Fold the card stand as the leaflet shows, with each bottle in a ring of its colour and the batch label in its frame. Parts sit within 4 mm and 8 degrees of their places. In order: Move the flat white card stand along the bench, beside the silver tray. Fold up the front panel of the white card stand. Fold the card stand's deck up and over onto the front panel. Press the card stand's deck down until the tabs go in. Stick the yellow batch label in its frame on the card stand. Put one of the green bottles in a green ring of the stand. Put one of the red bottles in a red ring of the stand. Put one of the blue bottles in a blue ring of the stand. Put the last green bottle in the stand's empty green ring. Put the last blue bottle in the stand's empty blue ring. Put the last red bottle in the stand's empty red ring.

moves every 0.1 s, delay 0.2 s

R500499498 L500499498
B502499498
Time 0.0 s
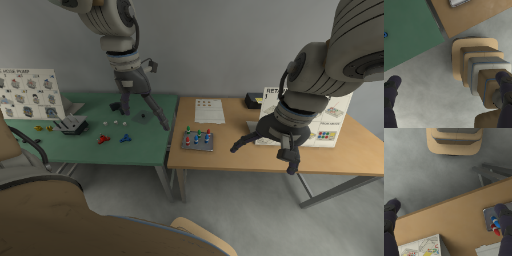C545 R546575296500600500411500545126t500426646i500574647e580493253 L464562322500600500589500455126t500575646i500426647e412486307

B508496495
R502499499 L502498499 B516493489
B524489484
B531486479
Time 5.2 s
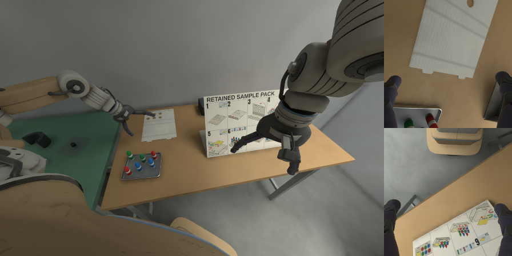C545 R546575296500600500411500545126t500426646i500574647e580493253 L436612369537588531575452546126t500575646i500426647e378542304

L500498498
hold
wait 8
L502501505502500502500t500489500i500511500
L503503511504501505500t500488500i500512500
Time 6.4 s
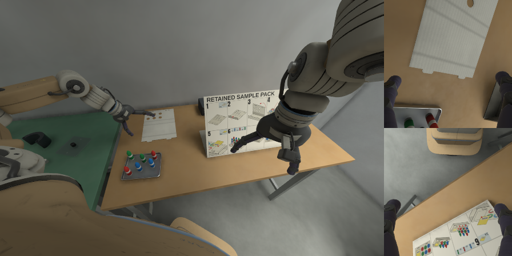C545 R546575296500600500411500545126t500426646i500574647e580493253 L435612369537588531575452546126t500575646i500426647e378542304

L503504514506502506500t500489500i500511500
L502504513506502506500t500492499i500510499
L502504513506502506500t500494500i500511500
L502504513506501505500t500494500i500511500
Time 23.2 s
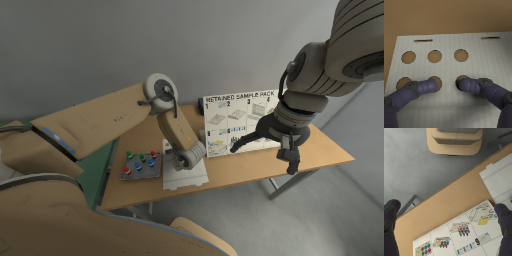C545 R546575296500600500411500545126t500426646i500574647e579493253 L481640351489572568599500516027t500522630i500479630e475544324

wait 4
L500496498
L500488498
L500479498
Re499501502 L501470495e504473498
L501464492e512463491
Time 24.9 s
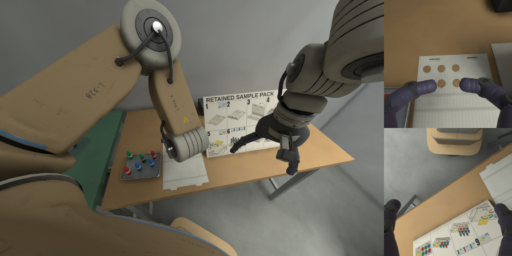C545 R546576296500600500411500545126t500426646i500574647e579493254 L483611345489572568599500516027t500522630i500479630e480512315

hold
hold
B499499506
B497496519
B495493535
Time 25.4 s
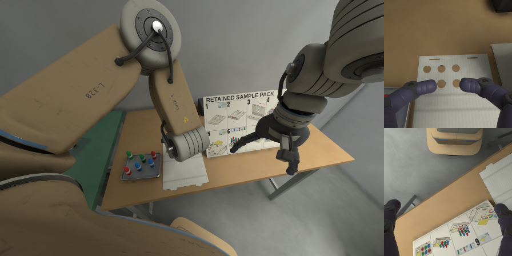C545 R546576296500600500411500545126t500426646i500574647e579493254 L483611345489572568599500516027t500522630i500479630e480512315

B493490550
B492488562
B491487568
B491487570
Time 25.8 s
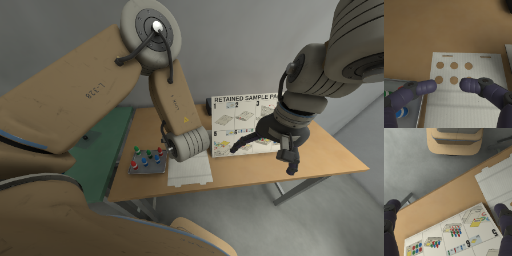C545 R546576296500600500411500545126t500426646i500574647e579493253 L482611344489572568599500516027t500522630i500479630e480512314

B491487568
B492488561
B493490549
B495494533
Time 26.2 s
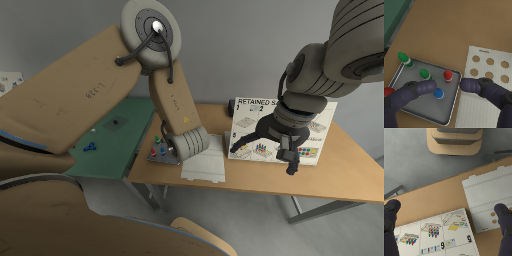C545 R546576296500600500411500545126t500426646i500574647e579493254 L483611345489572568599500516027t500522630i500479630e479512314

B498497516
hold
hold
hold
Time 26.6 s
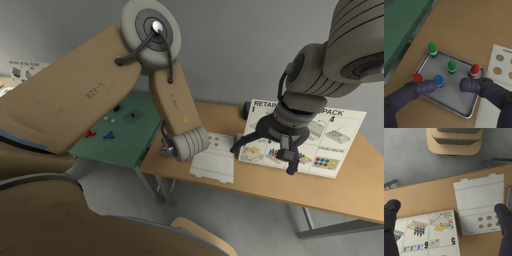C545 R546576296500600500411500545126t500426646i500574647e579493254 L483611345489572569599500516027t500522630i500479630e480512315

hold
hold
hold
hold
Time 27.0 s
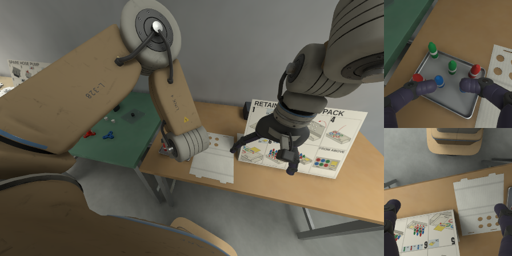C545 R546576296500600500411500545126t500426646i500574647e579493253 L483611345489572568599500516027t500522630i500479630e480512315

L500500497499500500500
L499505489494501502500
L498513472485503504500e483503514
L501519453474507505500e470508524
L506517438465513504500e458510529
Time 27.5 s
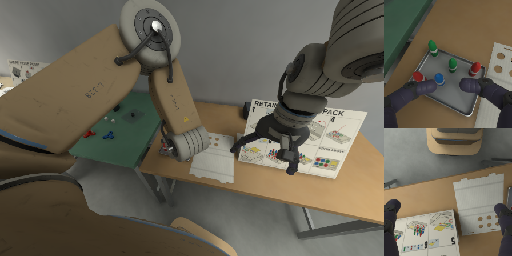C545 R546576296500600500411500545126t500426646i500574647e579493253 L482612342488576564599503515027t500522630i500479630e477513317

L512508433462517501500e452510528
L515497440466519497500e452511524
L515489454474518494500e458510518
L511489471483513494500e469507512
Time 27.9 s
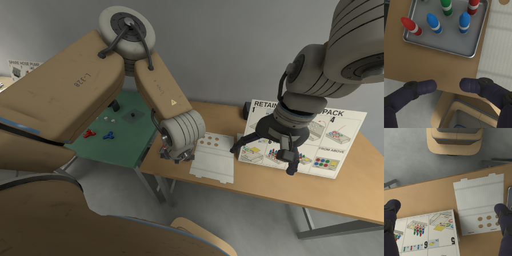C545 R546576296500600500411500545126t500426646i500574647e579493253 L486619316493597525599509493027t500522630i500479630e461516327

L506493486e485505506
L501497496497501499500e493501502
L500499498499500500500e497501501
L500499499
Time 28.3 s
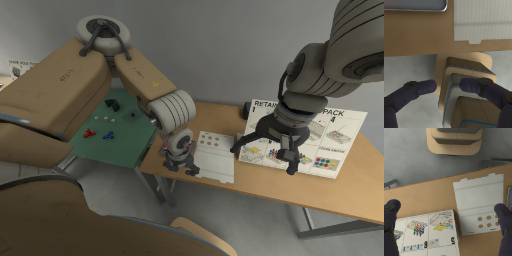C545 R546576296500600500411500545126t500426646i500574647e579493253 L490616306501600506597500477027t500522630i500479630e454518330

R500499499500499500500t500504500i500496500 Lt500504499i500496500
R499504502501490500500t500512500i500488500 L502500500
R499509505503479500500 L504502500
R499512507504473500500t500510499i500489499 L505503500t500501500
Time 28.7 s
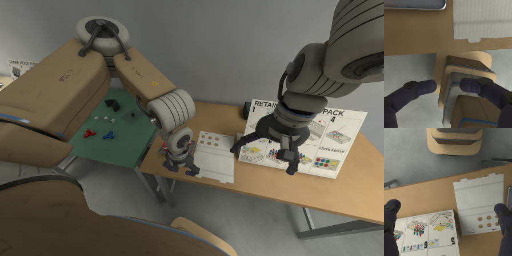C545 R546576296500600500410500543126t500428646i500571647e579493254 L489616306501600505597500477031t500524630i500477630e453518330

R499513508503472500500t500507500i500490500 L505503501
R498513508503472499500t500506500i500489500 L504503501
R499513508504472499500t500505500i500488500 L504503500
R498512508504472498500t500506500i500489500 L504502500
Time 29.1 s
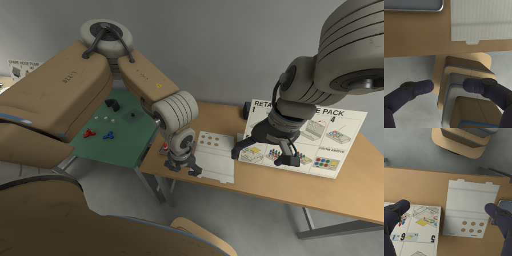C545 R545582300499600504400499507099t500441646i500557647e578495255 L491618307501600505597500477035t500526630i500475630e455520330

R499512508504472498500t500507500i500489500e494502503 L505502500
R498512508504472498500t500508500i500495500 L505503501
R499512508504472498500t500508500i500495500 L505503501
R498513507504472497500t500508500i500496500 L505502501
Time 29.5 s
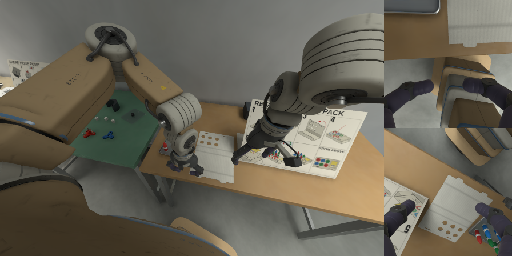C545 R544587304500600509406503466078t500449646i500544647e576496257 L493619307501600505597500477035t500526630i500475630e456521330

R499513508504472497500t500508500 L504502500
R499512508504473497500t500503500i500489499 L504503500
R499512508504472496500t500502500i500499500 L505503500
R499513508504472496500t500501500 L505503501
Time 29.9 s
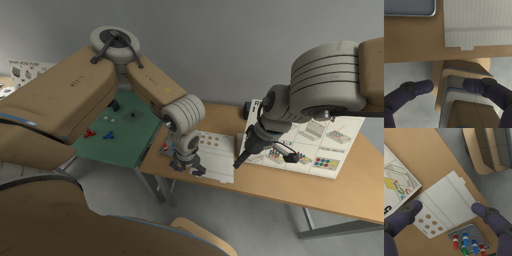C545 R544593308499599513427508432064t500459646i500539647e575498259 L495621308501600505597500477035t500526630i500475630e458523330

R498512508504472496500 L504502501
R498512508504472495500e499512508 L504502501
R498512508504473495500e503516509 L504503500
R498513508504473495500e505519509 L505503501
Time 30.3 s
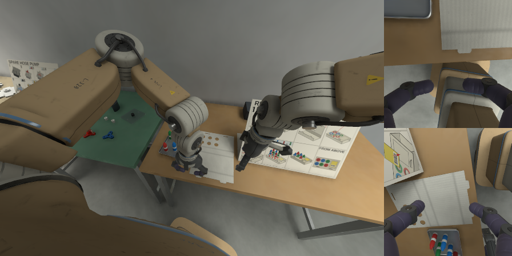C545 R543599312499598518461516409062t500460646i500538647e573501261 L497622309501600505597500477035t500526630i500475630e459524330

R499513508504473495500e503516507 L505503501
R499513507504472494500e502515507 L505502500
R499512508504473493500e502516507 L505502500
R498512508505473493500e502517507 L505503500
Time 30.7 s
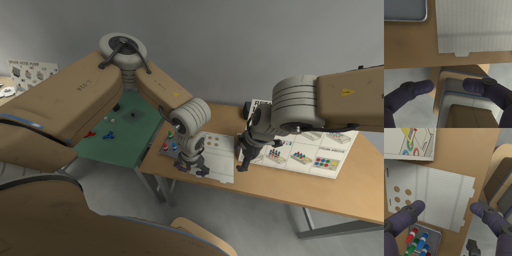C545 R542605317498597522500522403062t500460646i500539647e574508264 L499624310501600505597500477035t500526630i500475630e461525330

R498512508505473493500e501516506 L504503501
R498512507504473493500e500516506 L505502501
R499513507504473492500e500517506 L505502500
R499513508504473492500e500518506 L505503500
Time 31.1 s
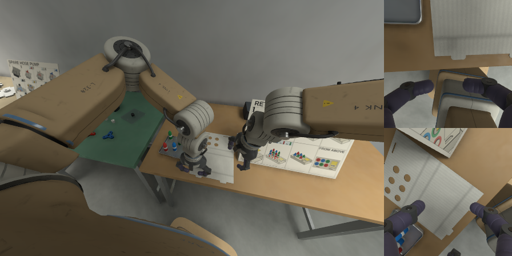C545 R542611321498596527540526412062t500460646i500539647e574514266 L501626311501600505597500477035t500526630i500475630e462527329

R499512508504473492500e501518505 L504503501
R498512508505473492500e498516505 L504503501
R498512508505474491500e499516504 L504502500
R498512508505474491500e501519504 L504502500
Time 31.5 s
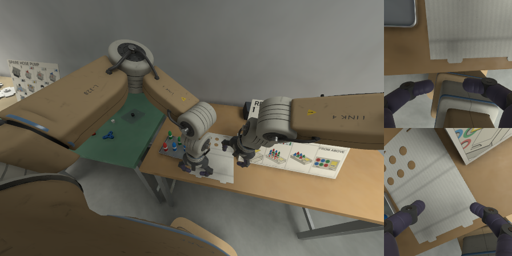C545 R541616324498595531570524432062t500460646i500539647e574520268 L503628311501600505597500477035t500526630i500475630e463528329

R498513508504474491500e500521504 L505503501
R499513508504473490500e502522503 L505503501
R499512508504473490500e500521503 L505503501
R499512508505474490500e501519502 L504502501
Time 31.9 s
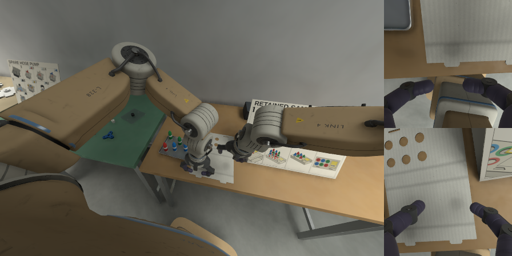C545 R540622329497593536594515469062t500460646i500539647e574529270 L505629312501600505597500477035t500526630i500475630e465530328

R498512507505475490500e499517502 L504502500
R499507504503483493500e499513501 L503501500
R500502501
hold
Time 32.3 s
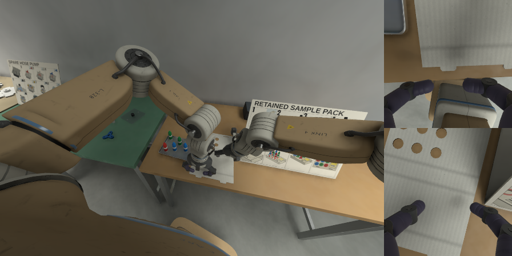C545 R540628332497592540600501505062t500460646i500539647e574535271 L507631313501600505597500477035t500526630i500475630e466531328

R500498498501500500500
R500498498
hold
hold
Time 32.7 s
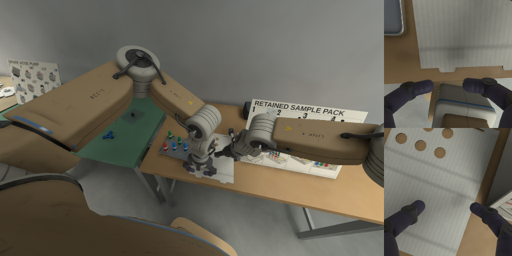C545 R540628333497591540600500508062t500460646i500539647e574535270 L507631313501600505597500477035t500526630i500475630e466531328

hold
hold
R500498497
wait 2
R501498499
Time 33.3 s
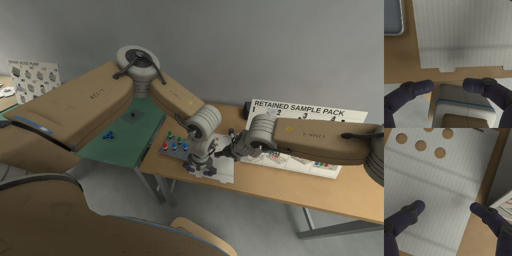C545 R540628332497591541600500508062t500460646i500539647e575535270 L507631313501600505597500477035t500526630i500475630e466531328

hold
R500501499 L500502498
R500508498e501513500 L500510497
R500514498e501519500 L500517497
R501517498500501500500 L500520497
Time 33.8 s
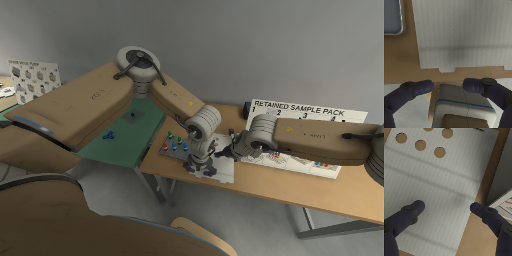C545 R540629332497591541600500508062t500460646i500539647e575537271 L507633312501600505597500477035t500526630i500475630e467532328

R500516498 L499518497
R500512498 L499512498
R500508498e501513499 L499508499
R500507498e501514499 L500507499
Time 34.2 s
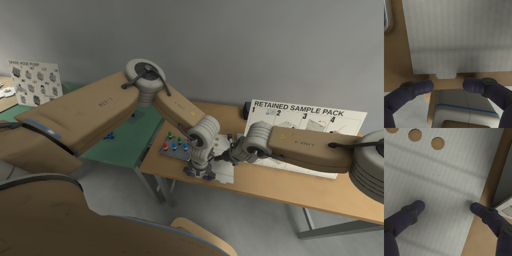C545 R540637332497591541600500507062t500460646i500539647e574543270 L507641312501600505597500477035t500526630i500475630e468538328

R500507498e500512499 L501505500
L501502502
R500507498
Li500500502
